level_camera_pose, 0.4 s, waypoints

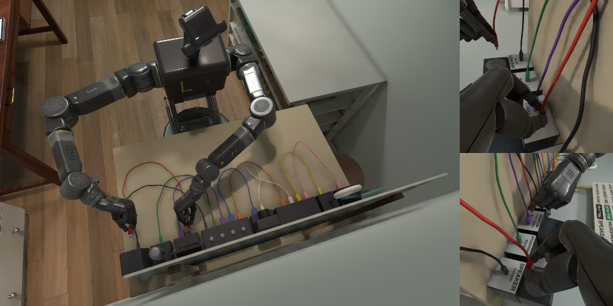R -299 898 132, 24 63 -74, 96 -3 29, 4, tips 16 33 125, 16 59 127, 7 45 62, -10 43 56, -22 42 51. L -104 958 161, 17 66 -73, 96 4 26, 0, tips 15 -36 125, 16 -58 126, 6 -45 62, -10 -43 56, -22 -42 51. Base. Camera 997, 5 90 43, 100 -6 0
R425724283524563426596497529004t500500500i500500500m500500500r500500500l500500500 L474740290517566427596504526000t500500500i500500500m500500500r500500500l500500500 B500500500

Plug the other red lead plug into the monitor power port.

R425724283524562426596497529000t501511497i502489497r500500501 L474740289517566427597504526000t501489497i501510497r500500501
